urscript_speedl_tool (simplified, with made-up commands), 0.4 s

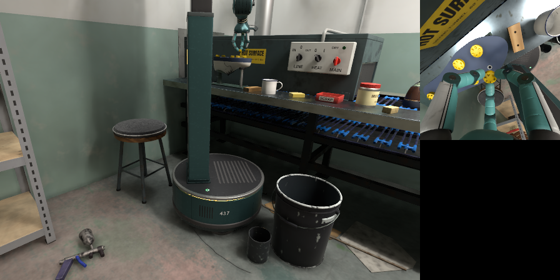R 191 -9 1587, 0 100 0, -29 0 -96, 22, tips 0 -20 151, 16 9 151, -17 10 151. Base. Camera 910, 1 35 94, 100 -3 0

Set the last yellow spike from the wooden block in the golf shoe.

speedl(in_tool([0.002, -0.002, 0.025, 0.00, 0.00, 0.00]), a=5)
rq_move(243)
set_thumb([0.000, 0.000, 0.000])
set_index([0.003, -0.001, 0.001])
set_middle([-0.002, -0.002, 0.001])
set_base([0.000, 0.000, 0.000])
